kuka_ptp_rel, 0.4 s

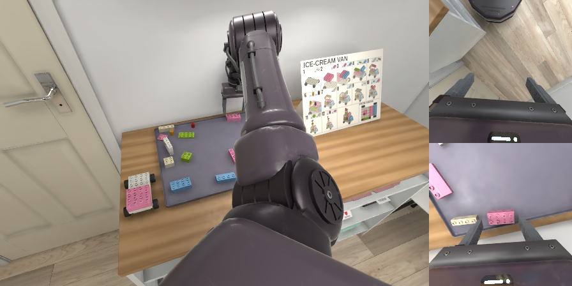R joints -49 127 -45 53 19 59 -173, 347 -766 58, 0 0 -100, 82 57 0, 75. L joints 121 22 -115 93 -76 28 159, 504 89 140, 0 0 -100, 0 100 0, 110. Torso joints 630. Base. Head -63 43. Camera 93 -78 546, 33 -65 -69, -89 -45 0

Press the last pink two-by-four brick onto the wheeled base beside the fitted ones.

R: PTP_REL {A1 -1.26, A2 -0.60, A3 1.09, A4 -0.80, A5 -0.14, A6 -0.13, A7 -0.03}
L: PTP_REL {A1 -0.01, A2 -0.12, A3 0.00, A4 -0.10, A5 -0.02, A6 0.03, A7 0.01}
